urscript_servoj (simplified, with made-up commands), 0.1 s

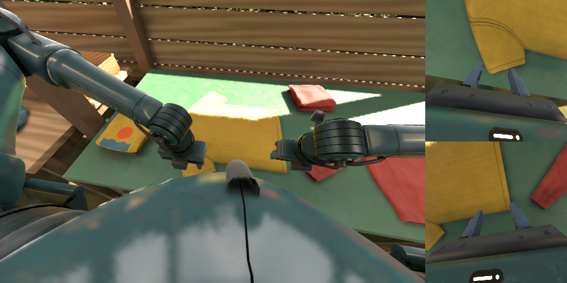R joints 96 54 -109 143 -123 80 -85, 349 -177 87, 38 -1 -93, -1 -100 0, 58. L joints 103 35 -115 139 -103 72 -76, 290 113 70, 11 0 -99, -1 -100 0, 55. Torso joints 355. Base. Head 9 54. Camera 101 11 473, 58 9 -81, 15 -99 0
right: servoj([1.6675, 0.9406, -1.9087, 2.4929, -2.1388, 1.3885, -1.4911])
right: rq_move(122)
left: servoj([1.7935, 0.6113, -2.0148, 2.4234, -1.8026, 1.2563, -1.3227])
left: rq_move(127)
set_torso([0.355])
set_base([0.000, 0.000, 0.0000])
set_head([0.1501, 0.9484])

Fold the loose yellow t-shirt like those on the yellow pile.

right: servoj([1.6327, 0.9385, -1.9742, 2.4738, -2.2179, 1.3403, -1.4732])
left: servoj([1.7425, 0.5835, -2.0467, 2.4126, -1.8766, 1.2448, -1.2827])
left: rq_move(120)
set_head([0.1492, 0.9466])
